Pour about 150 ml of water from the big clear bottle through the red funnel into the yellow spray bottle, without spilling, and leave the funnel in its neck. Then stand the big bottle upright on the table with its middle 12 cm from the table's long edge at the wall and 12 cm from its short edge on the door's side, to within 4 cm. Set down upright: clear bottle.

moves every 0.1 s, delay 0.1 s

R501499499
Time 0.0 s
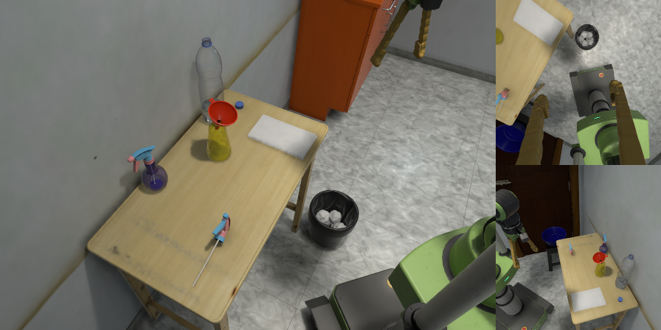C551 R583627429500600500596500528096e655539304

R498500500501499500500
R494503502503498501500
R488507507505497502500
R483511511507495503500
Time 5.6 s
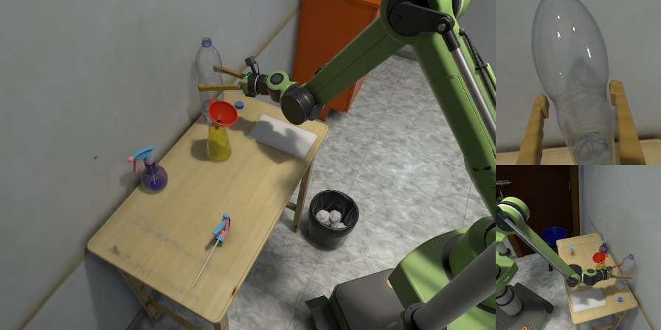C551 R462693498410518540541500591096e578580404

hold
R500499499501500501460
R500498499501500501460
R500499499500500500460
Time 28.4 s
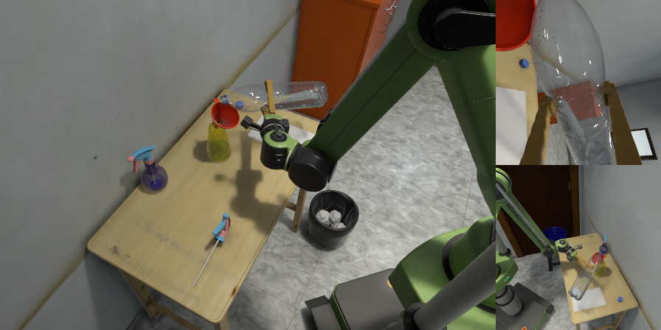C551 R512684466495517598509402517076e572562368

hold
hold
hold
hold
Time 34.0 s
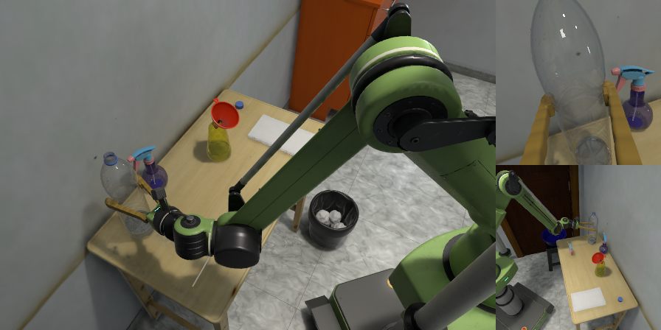C551 R417693384425522562563500577077e547576336

hold
hold
hold
R502499498
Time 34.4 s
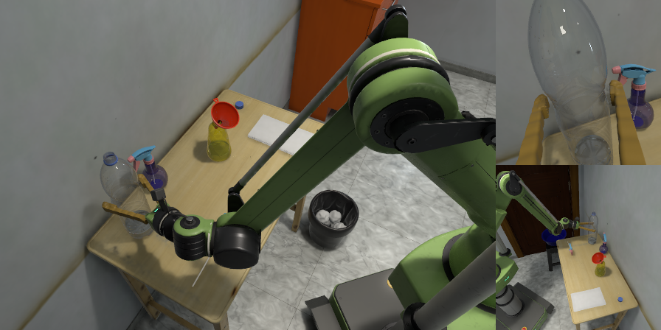C551 R417694384425522562563500577096e547576336

R505498496
R510496491
R517494485
R522491481
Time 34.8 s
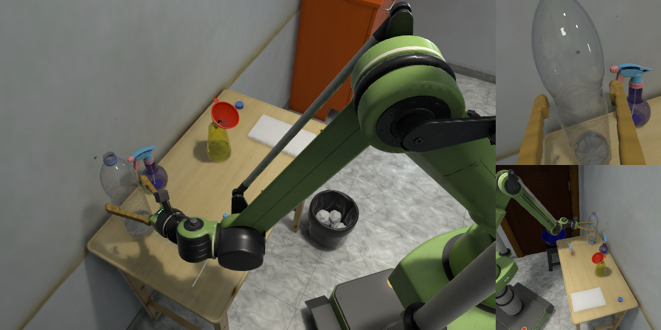C551 R420693382425522562563500577096e548575335

R526486478
R528482477
R527479477
R522480481
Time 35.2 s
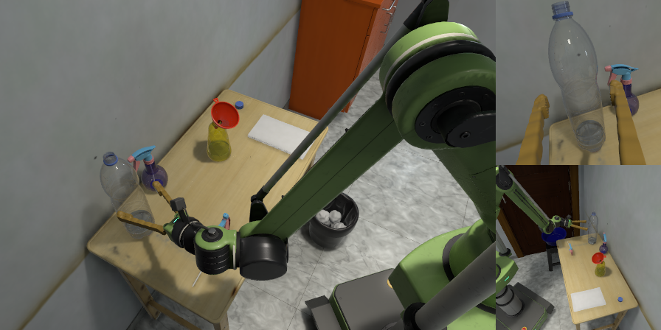C551 R431687372425523562563500578096e555568330

R515485486
R509492492
R504497496
hold
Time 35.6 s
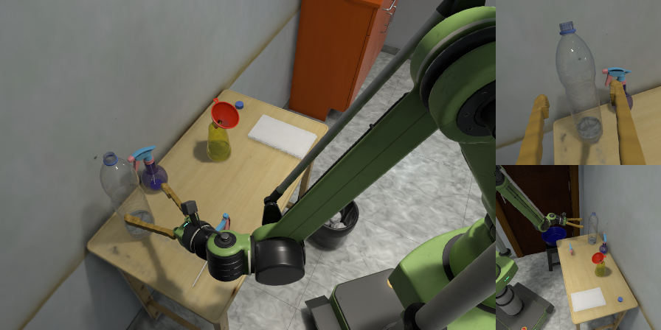C551 R437681368425523562563500577096e562562327

hold
R500499499
hold
hold
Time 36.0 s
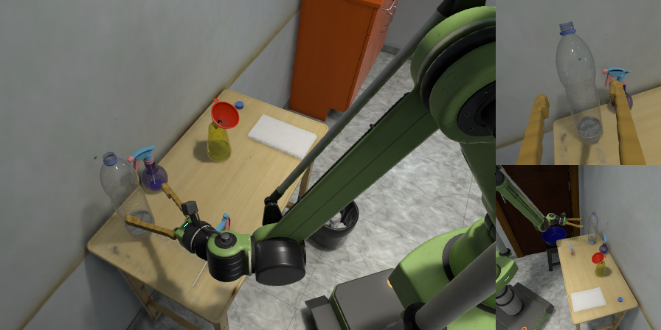C551 R437681368425522562563500577096e562562327

hold
hold
hold
hold
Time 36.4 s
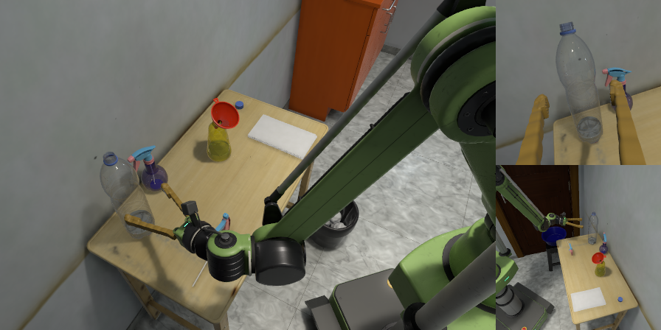C551 R437681368425522562563500577096e562562327

hold
hold
hold
hold
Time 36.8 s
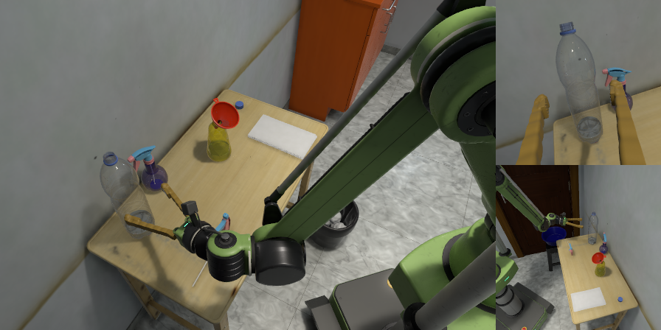C551 R437681368425522562563500577096e562562327

hold
hold
hold
hold
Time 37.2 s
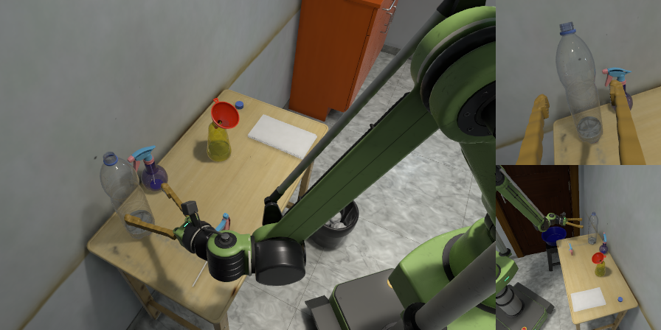C551 R437681368425522562563500577096e562562327

done
